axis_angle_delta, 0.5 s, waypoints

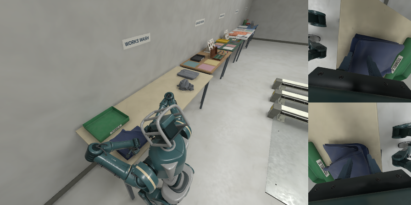R 338 -142 87, 38 -1 -92, -92 0 -38, 44. L 341 68 88, 39 1 -92, 92 0 39, 44. Base. Camera -202 409 1110, 49 -61 -62, -79 -62 -2

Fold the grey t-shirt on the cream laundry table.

right position: 1.8 0.1 12.1; rotation: 0.00 1.00 -0.03 14.7
left position: 1.7 -0.1 12.2; rotation: -0.01 1.00 0.03 14.5
